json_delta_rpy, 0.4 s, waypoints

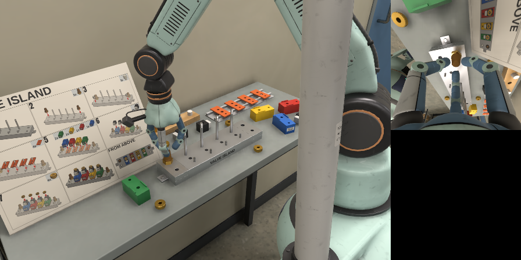R 365 178 81, 0 -5 -100, 74 -67 3, 26, tips 0 -21 146, 19 10 146, -19 10 147. Base. Camera -241 555 586, 66 -52 -54, -63 -77 -3

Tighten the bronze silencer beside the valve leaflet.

{"arm": {"position": {"x": 0.7, "y": 0.1, "z": 0.3}, "rotation": {"roll": 1.3, "pitch": 2.3, "yaw": 48.9}, "index": {"index_x": 0.0, "index_y": 0.0, "index_z": -0.3}, "middle": {"middle_x": -0.5, "middle_y": 0.6, "middle_z": -0.3}}, "base": {"forward": -0.1, "left": 0.1, "turn_left": 0.0}}
